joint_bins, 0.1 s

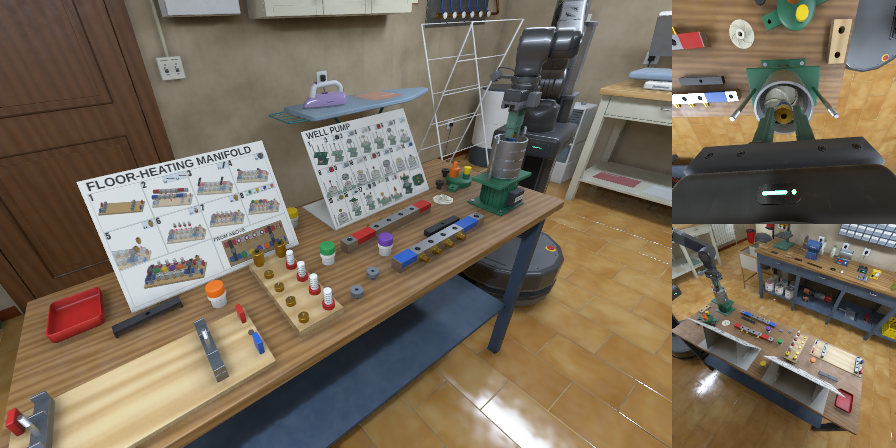R joints -15 44 67 0 70 112, 639 88 1015, 0 0 -100, -99 13 0, 26. Torso joints 486. Base. Camera 1655 383 1297, -59 -61 -52, -70 71 -4

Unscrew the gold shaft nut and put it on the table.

128 128 128 128 128 84 0 128 128 128 128
